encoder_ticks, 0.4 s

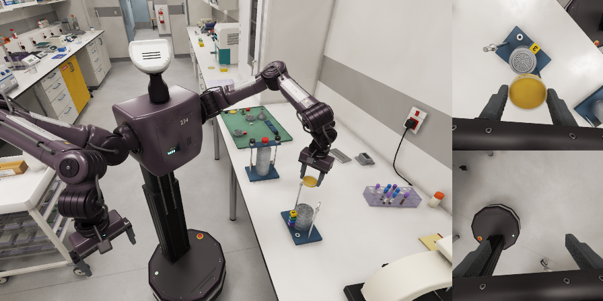R joints 15 134 -8 131 -66 37 130, 324 -378 314, 0 0 -100, 0 -100 0, 110. L joints 125 38 -130 82 -78 29 39, 554 295 275, 0 0 -100, -100 -4 0, 56. Torso joints 860. Base. Camera 781 -404 901, -56 58 -59, 72 69 -1
2220,3568,1952,3539,1294,2469,3525,110,3473,2481,573,2977,1157,2378,2494,56,860,0,0,2048

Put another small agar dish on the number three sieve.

2224,3568,1949,3541,1293,2470,3524,110,3360,2458,573,2951,1256,2321,2536,52,860,0,0,2048
